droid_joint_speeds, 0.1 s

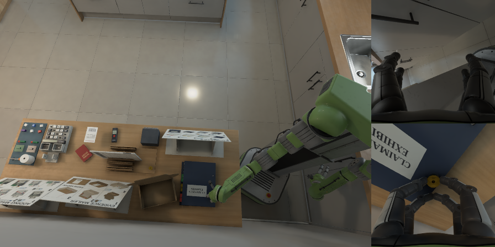R joints 22 -4 36 56 34 -107 -141, 463 -353 821, 0 0 -100, -90 44 0, 20, tips 18 -17 146, 18 19 146, -18 6 141, -18 -6 141. L joints -13 -33 3 69 42 -115 -135, -102 225 698, -81 13 -57, 57 -2 -82, 126, tips 19 74 147, 18 -74 146, -18 -74 147, -18 74 147. Torso joints 821. Base. Camera 596 -492 2199, -31 -20 -93, -54 84 0

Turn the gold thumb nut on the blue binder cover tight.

[0.05, 0.04, 0.15, -0.27, -0.07, 0.15, 2.14, 0.96, 0.000, 0.000, 0.000, 0.000, 0.000, 0.000, 0.000, 0.000, 0.000, 0.000, 0.000, 0.000, 0.01, 0.00, 0.00, 0.00, 0.00, 0.00, 0.00, 0.00, 0.000, 0.000, 0.000, 0.000, 0.000, 0.000, 0.000, 0.000, 0.000, 0.000, 0.000, 0.000, 0.000, 0.000, 0.000, 0.00]
